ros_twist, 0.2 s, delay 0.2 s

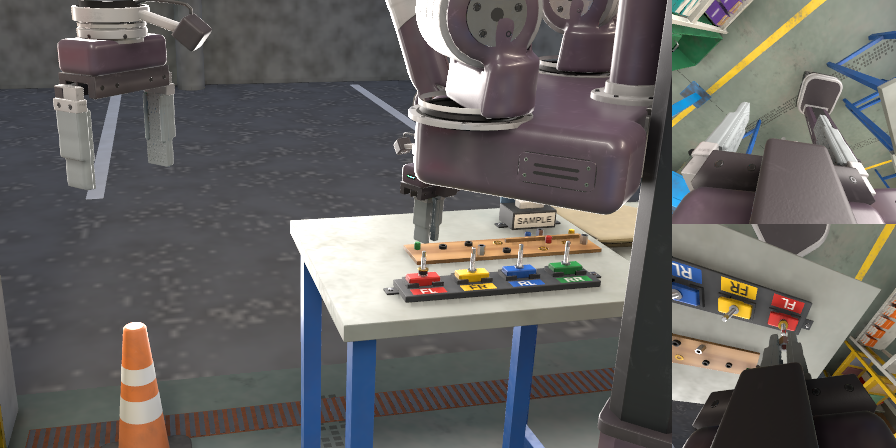R 283 -191 105, 4 0 -100, 29 96 1, 12. L 323 433 357, 0 0 -100, 0 -100 0, 94. Base. Camera -262 970 562, 50 -80 -33, -85 -53 1

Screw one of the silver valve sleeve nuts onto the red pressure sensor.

right_twist: {linear: {x: -0.004, y: 0.000, z: -0.039}, angular: {x: 0.00, y: -0.06, z: 0.00}}
right_gripper: {position: 0.000}
left_twist: {linear: {x: 0.000, y: 0.000, z: 0.000}, angular: {x: 0.00, y: 0.00, z: 0.00}}
left_gripper: {position: 0.094}
cmd_vel: {linear: {x: 0.000, y: 0.000}, angular: {z: 0.00}}
